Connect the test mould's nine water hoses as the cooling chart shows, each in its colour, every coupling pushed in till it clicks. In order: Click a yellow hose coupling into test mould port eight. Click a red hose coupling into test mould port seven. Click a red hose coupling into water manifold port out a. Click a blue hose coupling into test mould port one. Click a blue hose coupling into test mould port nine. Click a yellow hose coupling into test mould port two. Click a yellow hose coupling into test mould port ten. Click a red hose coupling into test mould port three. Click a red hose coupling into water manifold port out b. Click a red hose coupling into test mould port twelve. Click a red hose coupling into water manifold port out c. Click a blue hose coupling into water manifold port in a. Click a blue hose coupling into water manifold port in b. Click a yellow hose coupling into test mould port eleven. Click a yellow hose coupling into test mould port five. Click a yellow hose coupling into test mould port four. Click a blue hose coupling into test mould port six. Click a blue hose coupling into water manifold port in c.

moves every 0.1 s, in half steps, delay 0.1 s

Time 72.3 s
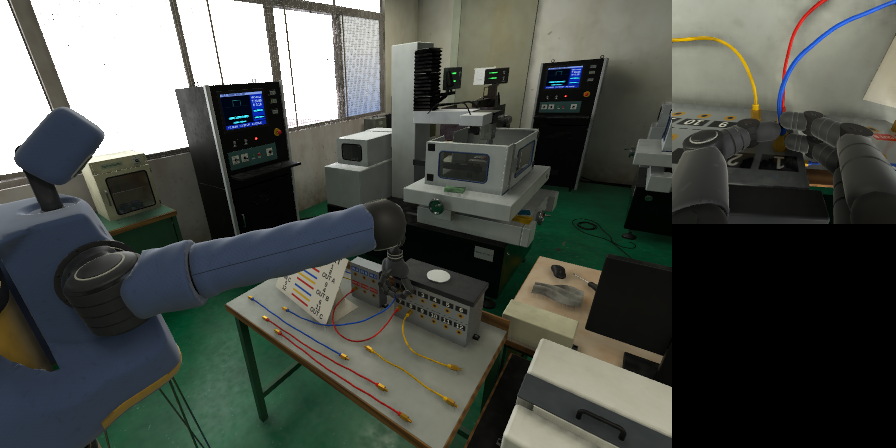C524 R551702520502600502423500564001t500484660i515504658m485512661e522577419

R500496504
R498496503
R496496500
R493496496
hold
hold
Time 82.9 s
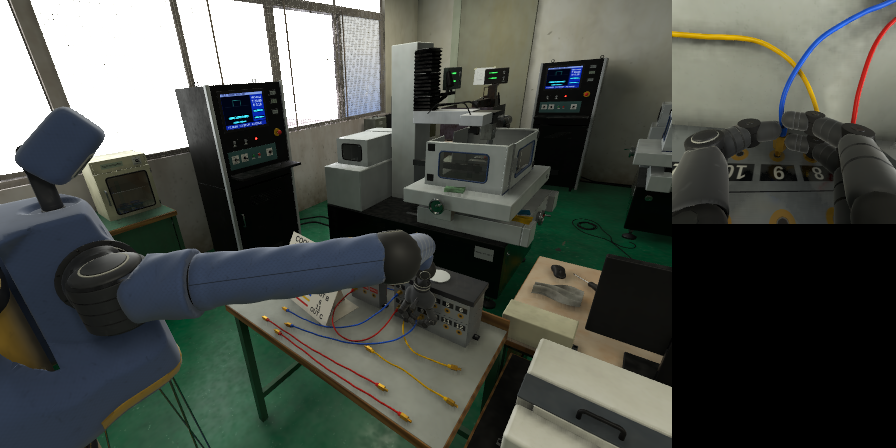C524 R568721500494599512419488557002t500485660i515507660m485512661e527588401

R505496508
R505496510
R507496511501500498500
R507496511502500497500
R507496511503500495500
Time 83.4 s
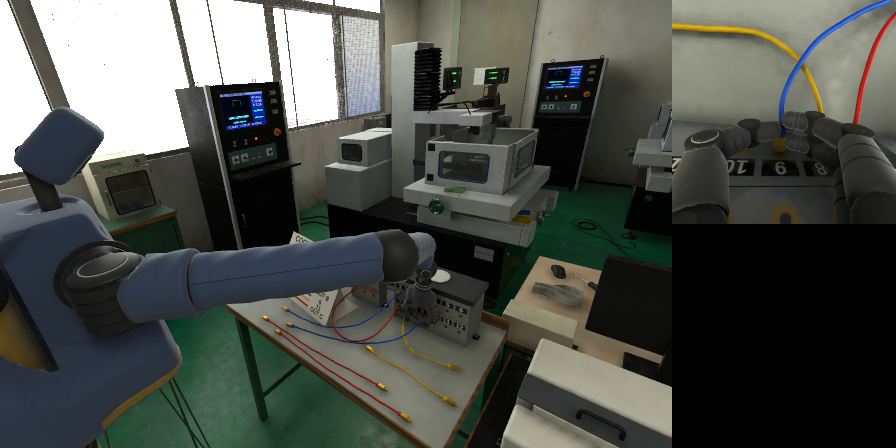C524 R569721502494599512419488558002t500485660i515506659m485512661e526589403

R510496515
R510496518
R510496518
R512496519
R515496521
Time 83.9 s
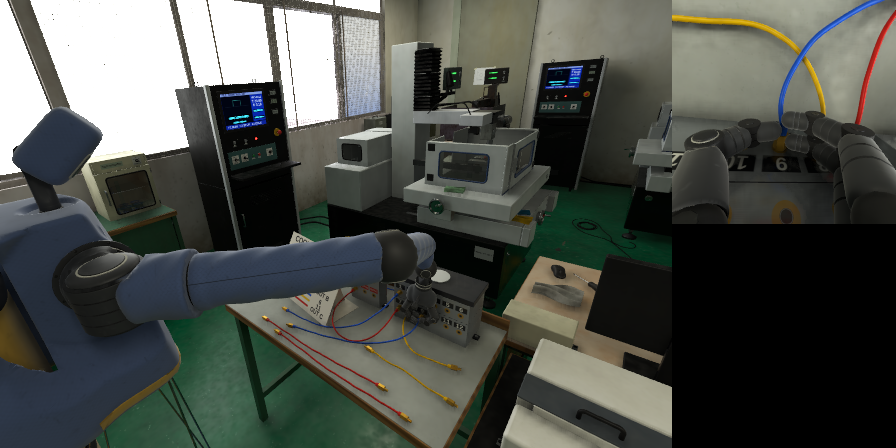C524 R570721503496599513419489558001t500485659i515506659m485512661e526589404

R497498501500500500500
R497496501
R497498501500500500500
R498494503
hold
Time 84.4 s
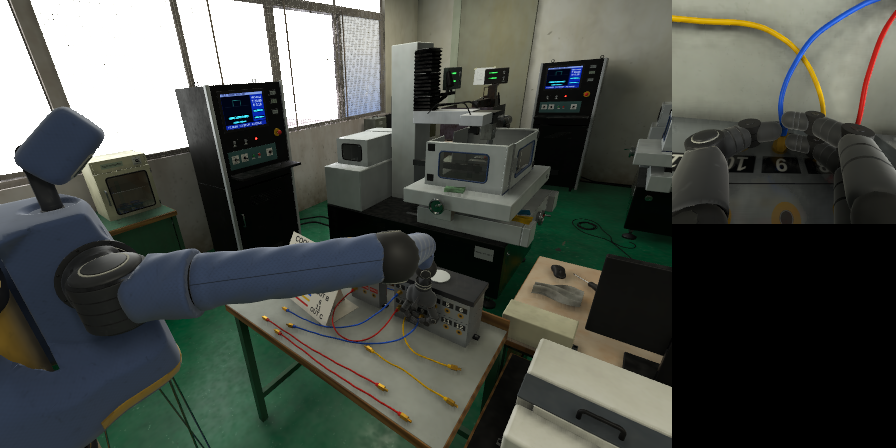C524 R570721503496599513419489558001t500486659i515506659m485513661e526589403

hold
R496494502
R494494499
hold
hold
hold
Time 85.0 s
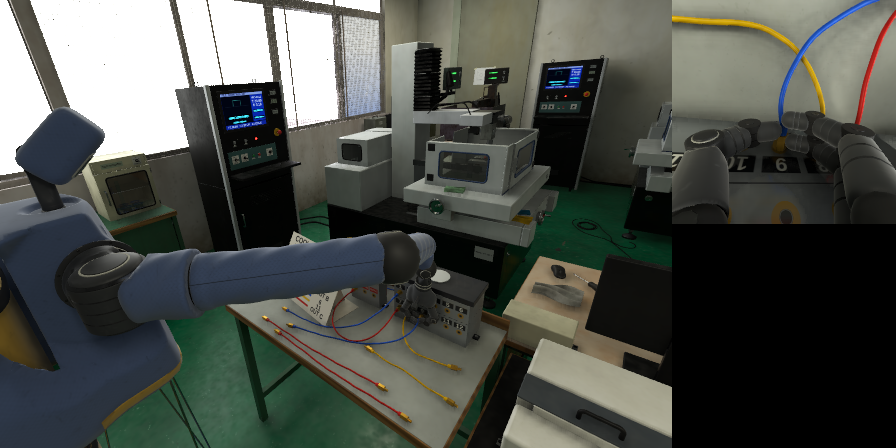C524 R570721503496599513419489558001t500485659i515506659m485512661e527589402

R494496499t500513491i500492495m500487493
Rt500504496i500502498m500496496
Rt500494498i500513500m500507498
Rt500490500i500516501m500511499
Rt500490501i500514501m500512500
Rt500494501i500507501m500507501
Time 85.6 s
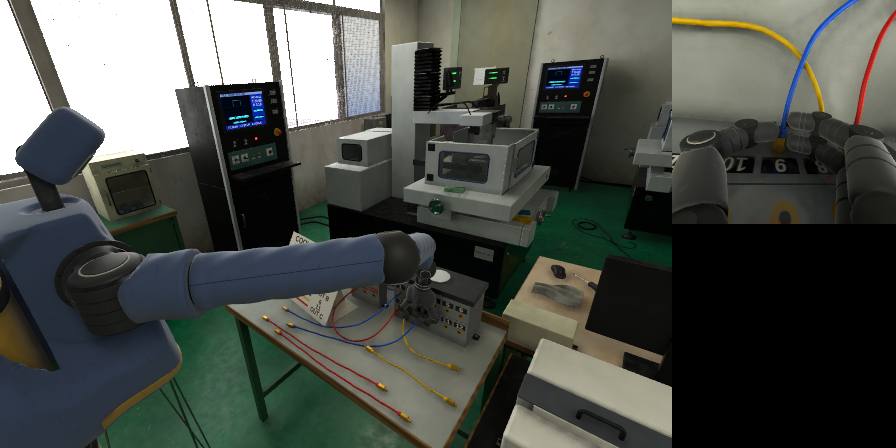C524 R570721503496599513419489558008t500483658i515513659m485515659e527589402

Rm500502500
hold
Rt500501500
hold
R491496495
R487496487
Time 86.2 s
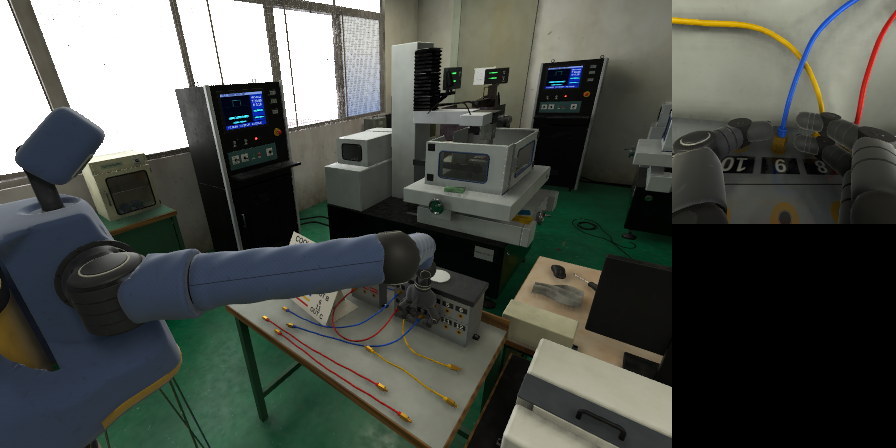C524 R570721502496599513419489558025t500476659i515523660m485523660e527589402

R478492478
R468486467
R462470454500502500500
R460450443500506500500e505474429
R475446436499522502500
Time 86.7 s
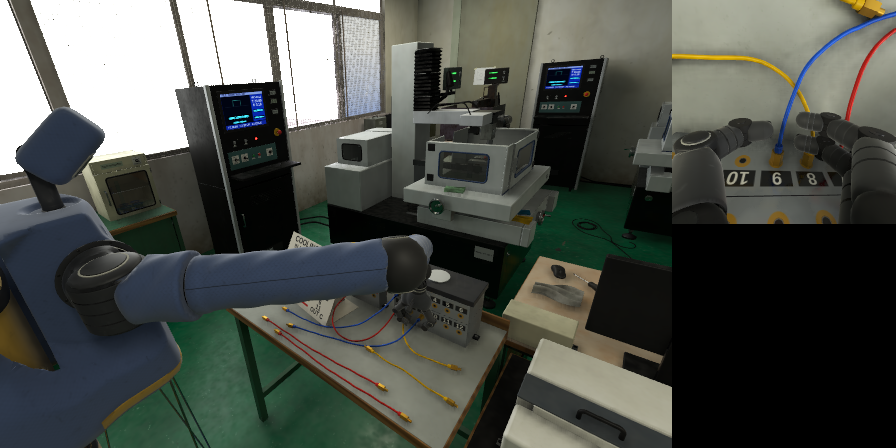C524 R563717494497599513420490559025t500476659i515523660m485523660e528587392

R501466433496544500500
R523490439493560500500
R533504450492566502500
R536508456493566503500
R534508462493566503500e501512503
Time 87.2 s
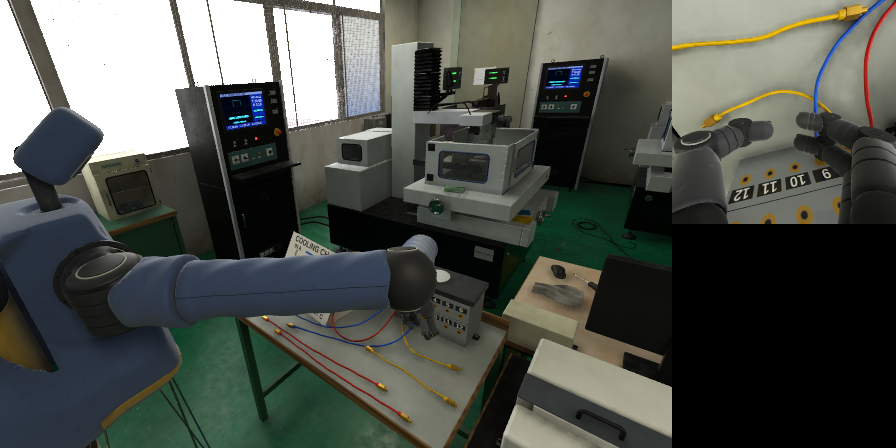C524 R567712479502600509454492589025t500476659i515523660m485523660e528586377

R533508461492566502500
R534504462493566503500
R536510456493566503500
R539514454495566504500
R541522450495558504500
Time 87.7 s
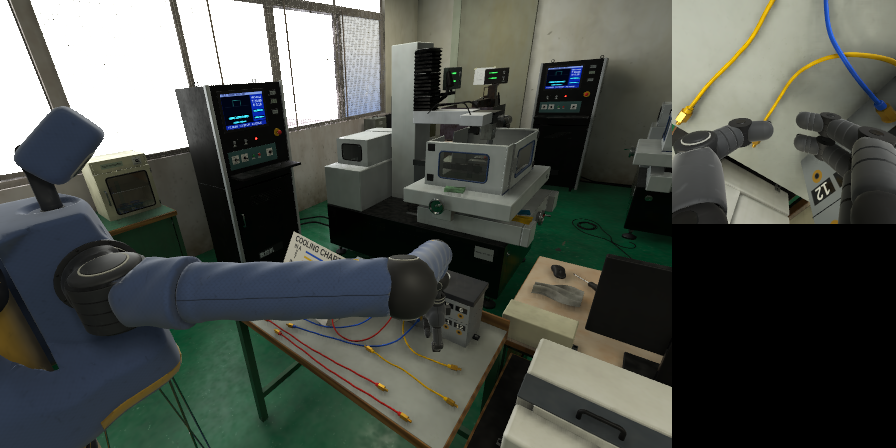C524 R577716468502600503514497599025t500476659i515523660m485523660e528589375

R544530450496542502500e501524510
R535534458497524501500
R519528476500510500500
R505518491
hold
